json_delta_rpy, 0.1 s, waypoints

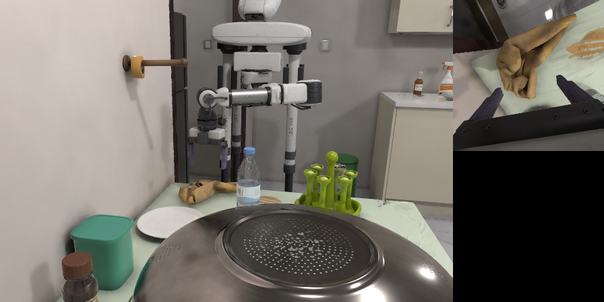R 687 -102 117, 1 0 -100, 17 99 0, 110. Camera 1884 212 515, -94 -19 -28, -20 98 1

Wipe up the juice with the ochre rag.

{"arm": {"position": {"x": -20.6, "y": -18.8, "z": -20.0}, "rotation": {"roll": -0.1, "pitch": 0.0, "yaw": -1.0}}}
